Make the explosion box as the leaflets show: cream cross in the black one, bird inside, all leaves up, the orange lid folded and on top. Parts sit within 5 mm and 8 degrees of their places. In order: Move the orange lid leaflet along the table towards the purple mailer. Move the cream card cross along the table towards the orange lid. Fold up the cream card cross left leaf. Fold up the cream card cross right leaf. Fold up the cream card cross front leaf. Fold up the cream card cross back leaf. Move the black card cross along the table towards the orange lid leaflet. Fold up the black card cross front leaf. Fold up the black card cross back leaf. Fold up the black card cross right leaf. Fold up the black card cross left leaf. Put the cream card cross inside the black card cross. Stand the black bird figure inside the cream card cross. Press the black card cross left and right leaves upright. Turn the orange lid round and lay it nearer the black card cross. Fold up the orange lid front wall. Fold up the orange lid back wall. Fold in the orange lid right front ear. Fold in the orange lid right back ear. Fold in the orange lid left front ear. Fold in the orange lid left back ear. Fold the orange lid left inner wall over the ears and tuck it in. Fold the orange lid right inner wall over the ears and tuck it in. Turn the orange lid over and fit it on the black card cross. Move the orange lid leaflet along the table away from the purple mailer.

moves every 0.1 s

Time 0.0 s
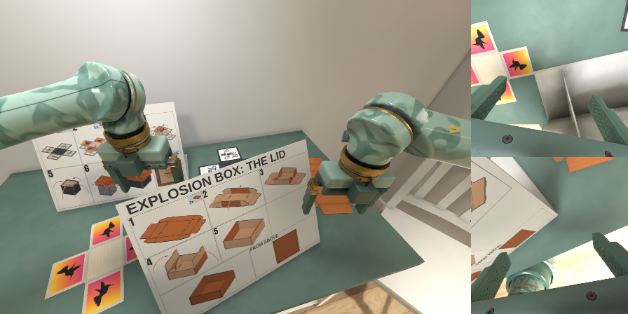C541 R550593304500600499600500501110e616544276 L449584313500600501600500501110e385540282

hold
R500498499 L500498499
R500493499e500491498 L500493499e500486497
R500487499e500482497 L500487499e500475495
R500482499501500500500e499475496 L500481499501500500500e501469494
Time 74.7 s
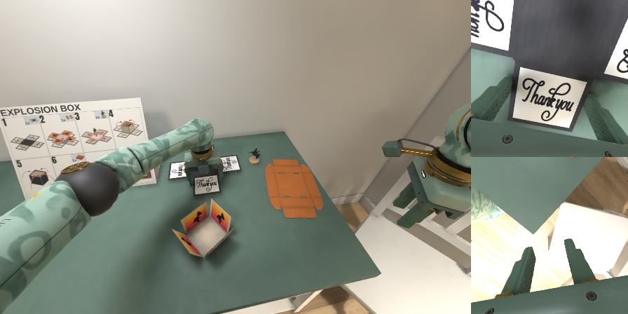C541 R585592301500600500541500591040e632541246 L469629359500600500598500519096e432565297

L500464500
L500451500
L500445500
L500445500
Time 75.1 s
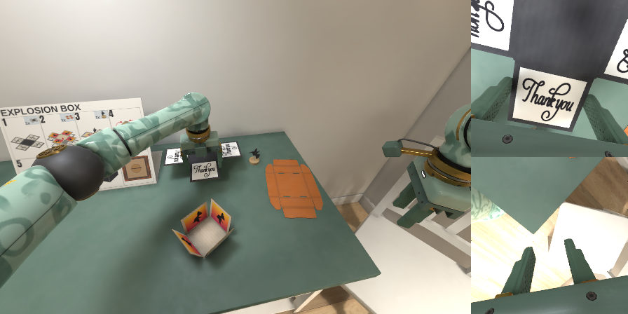C541 R585592301500600500541500591040e632541246 L469609359500600501598499519096e428557299

L500452500e498471504
L499463499
L499479499
L500492499
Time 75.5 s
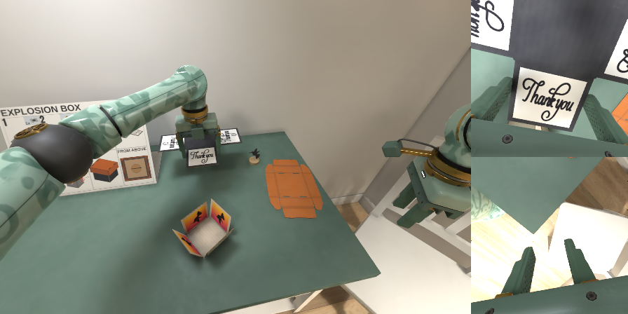C541 R585592301500600500541500591040e632542246 L469597359500600500598500519096e427548300

hold
hold
L502500489500506500500
L504500476500513500500
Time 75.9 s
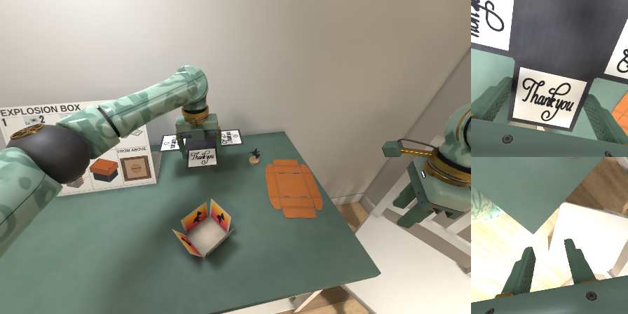C541 R585592301500600500541500591040e632541246 L469597356500600501599500513096e426548300

L506500464500519500500
L508500456499523500500
L508500453498525500500
L508499452498526500500
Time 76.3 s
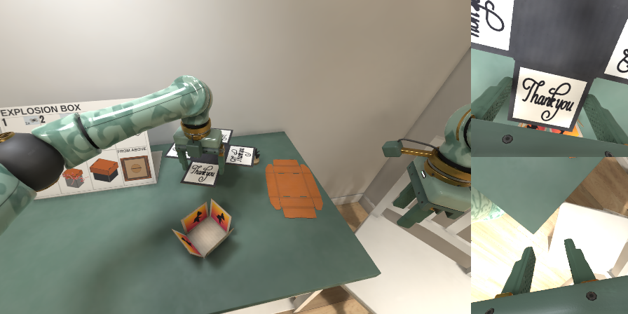C541 R585592301500600500541500591040e632542246 L473597339500600501598500480096e415550297

L509499452499525500500
L509500453499525500500
L509500452499526500500e492506497
L508499453499525500500e495506497
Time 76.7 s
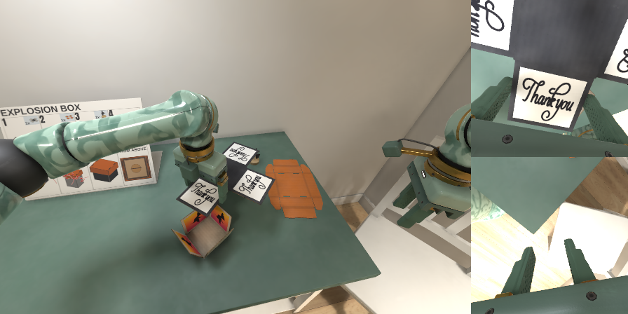C541 R585592301500600500541500591040e632541246 L477597319500600501584500446096e409551295

L507499460499522500500
L505499469499517500500
L503501481499510500500
L501500493
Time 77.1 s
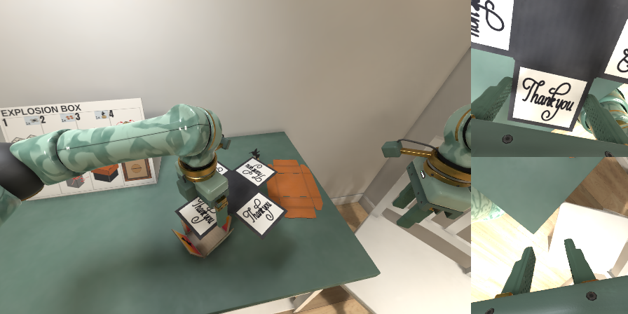C541 R585592301500600500541500591040e632542246 L478597309500600500572500430096e408553295

hold
hold
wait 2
B500505507
B499513521
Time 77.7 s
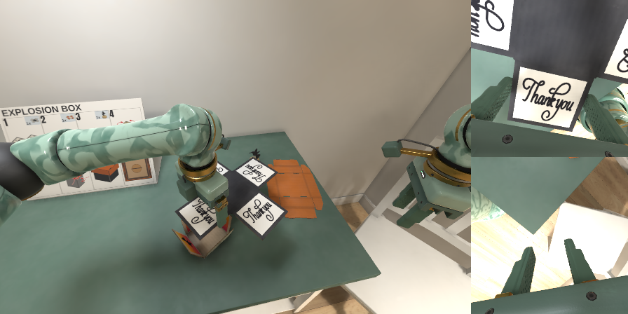C541 R585592301499600500541500591040e631542246 L478597309500600500572500430096e408553295

B498523535
B497532548
B496539560
B495544568
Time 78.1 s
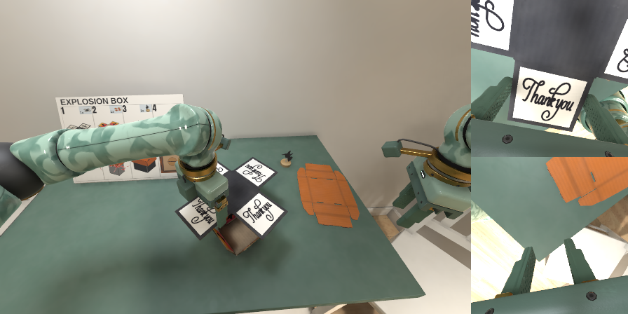C541 R585592301499600500541500591040e632542246 L478597309500600500572500430096e408553295

B495548574
B494550576
B494548574
B495546570
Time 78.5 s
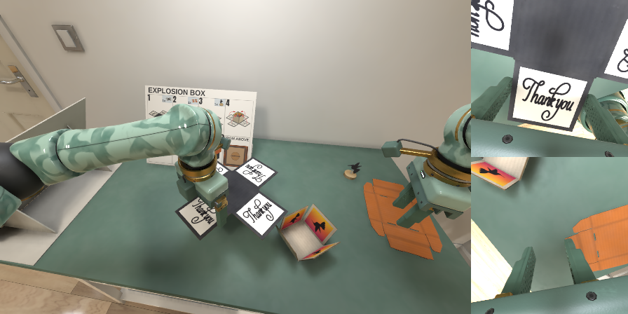C541 R585592301500600500541500591040e632542246 L479597309500600500572500430096e409553295

B496541563
B497534553
B498526540
B499517525
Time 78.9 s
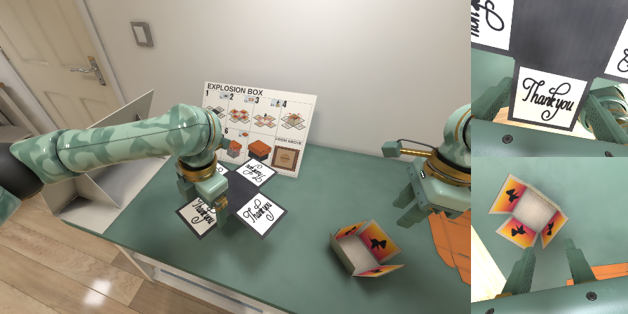C541 R585592301500600500541500591040e631542247 L479597309501600500572500430096e407553294

hold
hold
hold
hold
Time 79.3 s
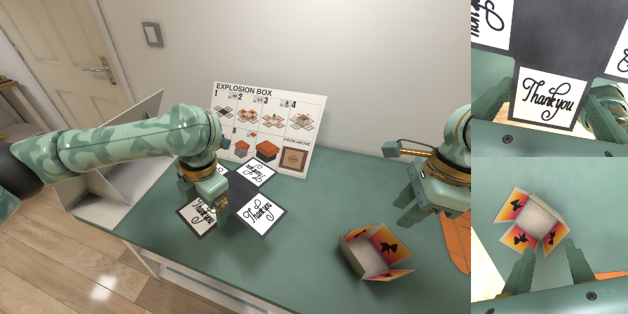C541 R585592301500600500541500591040e631542246 L478597309500600500572500430096e408553295

hold
hold
hold
L501512500
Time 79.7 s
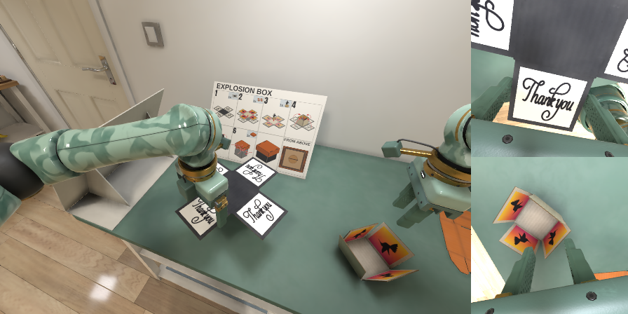C541 R585592301500600500541500591040e632542246 L478597309500600500572500430096e408553295

L500526500
L501540500
L501548501e503539491
L502552501e504543488
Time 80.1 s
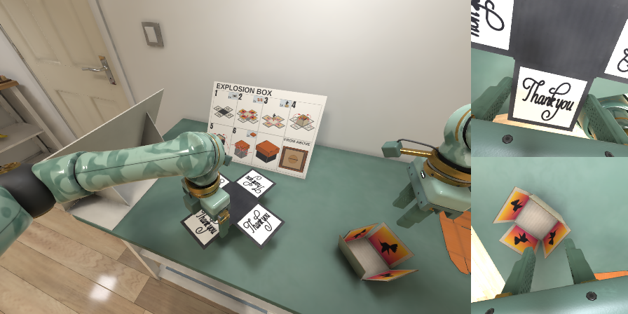C541 R585592301500600500541500591040e632542246 L479612309500600500572500430096e409564293

L501549501501501500500e504539486
L501541500
L501531500
L501520500
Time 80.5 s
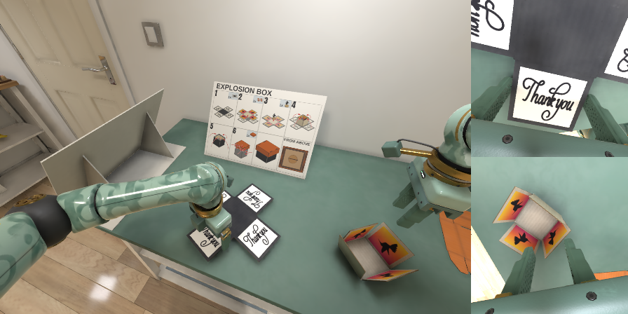C541 R585592301500600500541500591040e632542246 L480630310499600500571500430096e411577288

L500511500
L499505499
hold
hold
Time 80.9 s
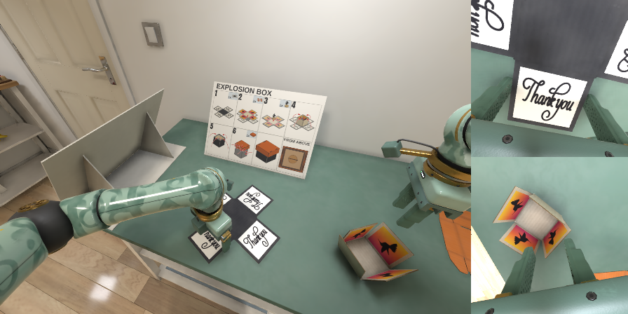C541 R585592301500600500541500591040e632542246 L480632310500600501571501430096e411579287

L499501499499500500514
R498500500500499500500 L499500499
R488501504500495500500 L499498500
R475503509500490500500 L499495500
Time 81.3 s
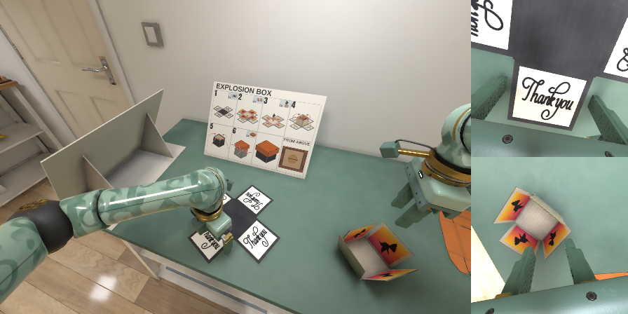C541 R583593301500600500539500592040e631542248 L479632310500600500571500430110e411579287

R462506514500485500500 L499489500500500500500
R455508516500482500500 L498486498
R451508517501480500500 L496486496
R451508517501479500500 L494488493
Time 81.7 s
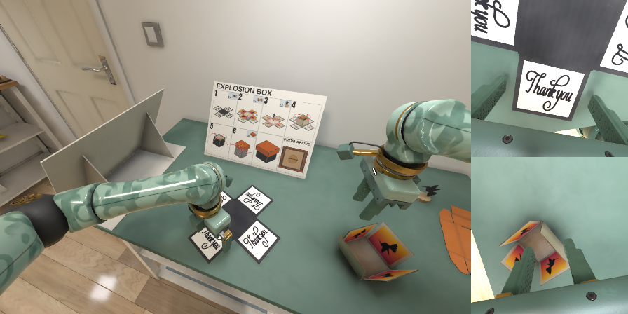C541 R566596308500600500515500599040e623543265 L479627309500600500571500430110e410576288

R450508517501479500500 L492490491
R450508518500480500500 L490492490
R450508518500480500500 L490492490
R450508518501479501500 L490492490
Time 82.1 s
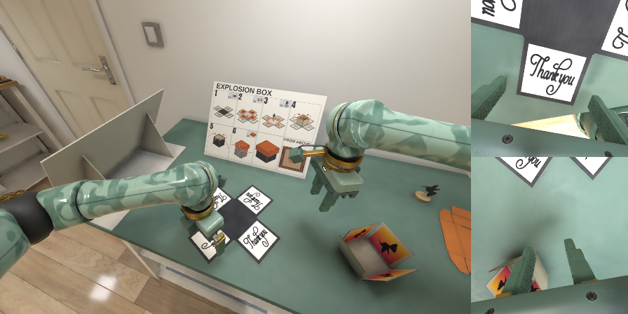C541 R545599315501600499485501599040e609546282 L475624305500600501571500430110e405573288

R451508517501480501500 L491492490
R451507517501480500500 L490492490
R452507518501480500500 L490492490
R451508518501479501500 L490492490
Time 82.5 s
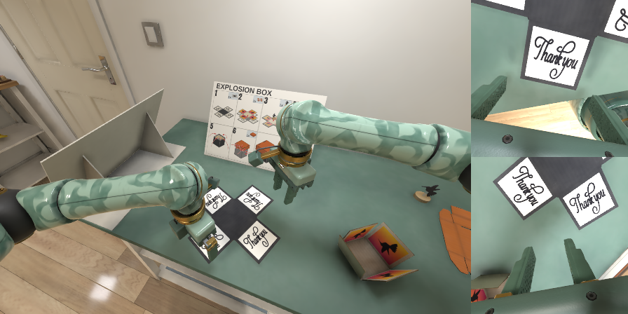C541 R524603323501600499457501590040e590550294 L471620301500600501571500430110e400570286

R451508517501480501500 L491492490
R453508517501480500500 L491492490
R460507515501483500500 L492493492
R468505512501487501500 L494495494
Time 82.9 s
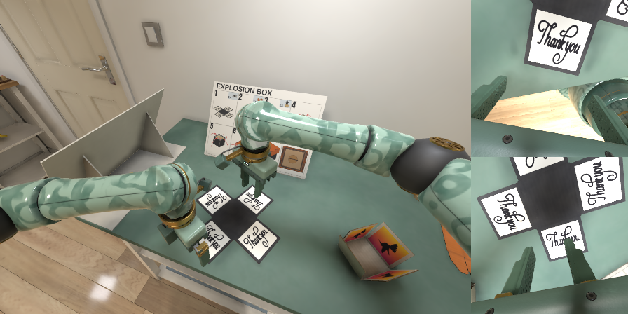C541 R505607329501600499434501575040e571554300 L467617297500600501571500430110e396568285

R483502506501493501500 L497497496e497501498
R495500502
hold
hold
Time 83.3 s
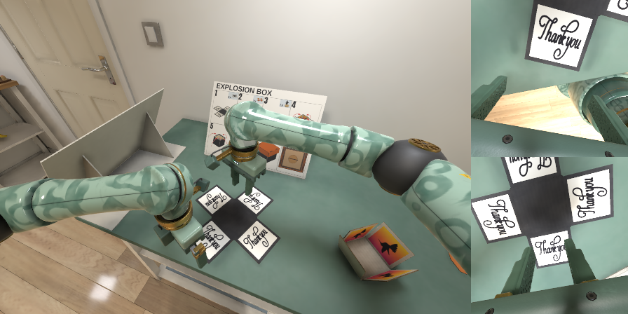C541 R500607331500600500429500570040e566555301 L466616296500600500571500430110e395568285

hold
hold
R500500500
R499500500 L499499500
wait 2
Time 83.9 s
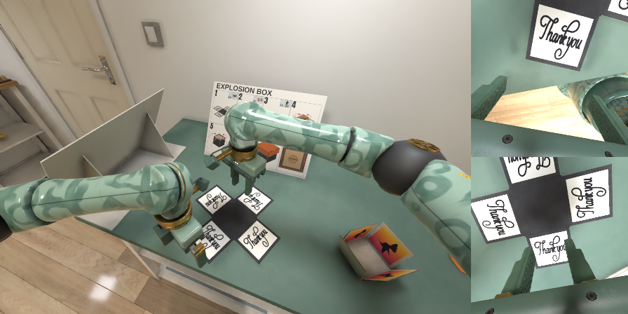C541 R500607331500600500429500571040e566555301 L466616297500600500571500430110e395568284

hold
R500510498 L501505500499500501460
R501522496 L501512500499500501460
R501534495 L502518500499500502460
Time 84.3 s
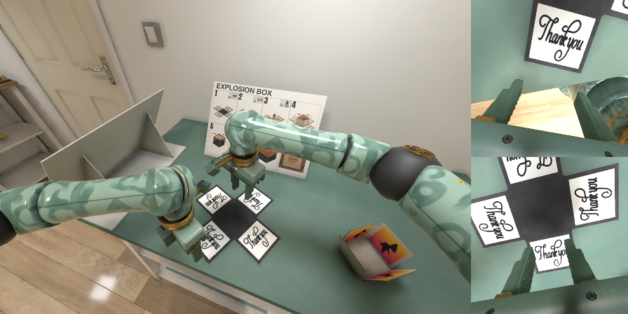C541 R500613330500600500429500570040e566558300 L466620297499600499571500430068e396569284

R501541495500501500500 L502521500498500502471
R501544496 L502522500
R501542497 L501522500
R500530499501500500500 L500517499
